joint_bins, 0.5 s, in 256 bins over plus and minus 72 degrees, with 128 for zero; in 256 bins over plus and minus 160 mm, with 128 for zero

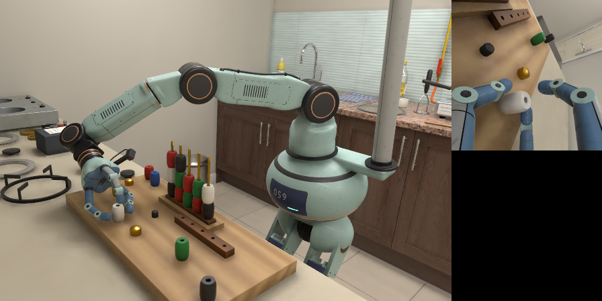R joints 25 69 47 61 97 -70, 599 -65 69, 3 92 -39, 87 17 46, 42, tips 0 -31 147, 23 13 146, -26 15 147. Torso joints 279. Base. Camera 908 625 450, -64 -70 -31, -74 67 4

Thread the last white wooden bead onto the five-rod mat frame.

128 125 130 128 129 129 82 128 128 128 129 129 128 129 128 128 128 128 128 128
